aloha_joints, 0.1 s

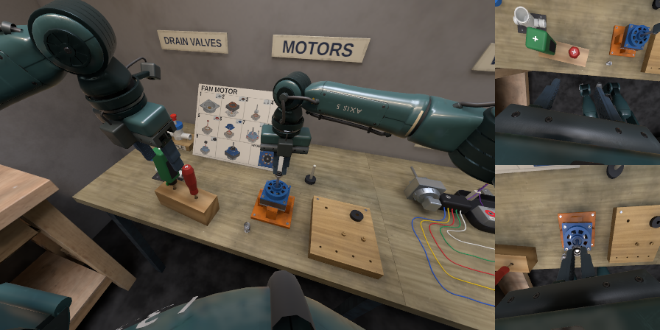R joints 95 13 -92 80 -85 90 -115, 491 -10 177, 0 0 -100, 4 -100 0, 12. L joints 99 63 -71 128 101 -101 51, 365 229 282, 20 -5 -98, -27 -96 0, 65. Torso joints 379. Base. Head 10 41. Camera 112 14 515, 74 13 -66, 17 -99 0
[1.723, 1.102, -1.236, 2.232, 1.759, -1.765, 0.884, 0.59, 1.659, 0.224, -1.598, 1.393, -1.484, 1.577, -2.011, 0.11, 0.379, 0.000, 0.000, 0.000, 0.170, 0.719]

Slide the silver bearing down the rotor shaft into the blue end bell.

[1.723, 1.102, -1.236, 2.232, 1.759, -1.765, 0.884, 0.59, 1.657, 0.224, -1.599, 1.393, -1.485, 1.576, -2.012, 0.11, 0.379, 0.000, 0.000, 0.000, 0.170, 0.719]
